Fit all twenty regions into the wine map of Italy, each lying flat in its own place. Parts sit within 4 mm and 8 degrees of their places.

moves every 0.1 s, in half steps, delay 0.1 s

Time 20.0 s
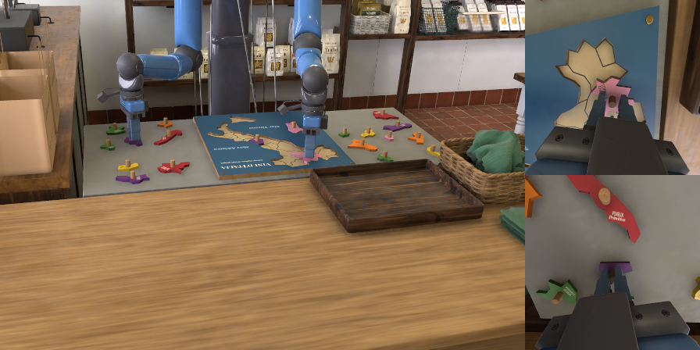C526 R411677677500600500549500413012e446630748 L547675653500600500491500400025e546614733

R510462497500504500500 L506466505
R523460494500508500500 L513476509500500500512
R543464488500514500500 L525488516
R566474482500522500500 L536496526
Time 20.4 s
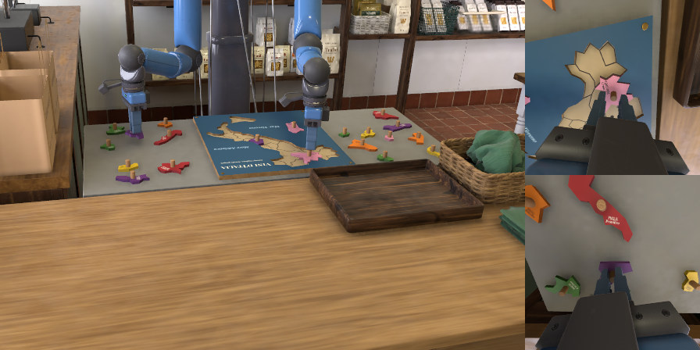C526 R413670676500600499547500411012e445630747 L548669654500600500491500400025e547615734

R591486477500530500500 L549500535
R609496470500536498500 L562500542
R620498469500540498500 L566500547
R622500468500540498500 L566500547
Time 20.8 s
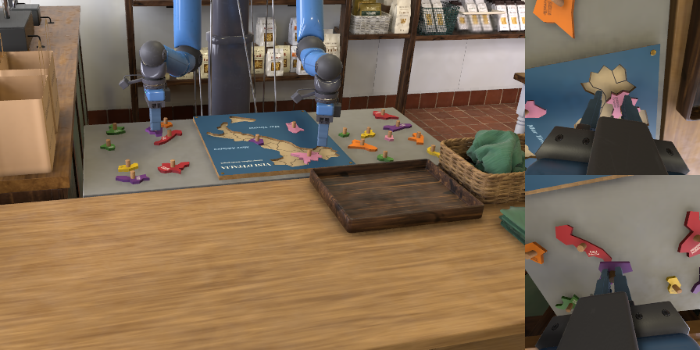C526 R432666671499600500527500404012e445630746 L558668662500600500491500400037e550618741

R620502467500540498500 L566500547
R618500467500542498500 L566500545
R618500467500540498500 L564500544
R620500467500540498500 L564500544
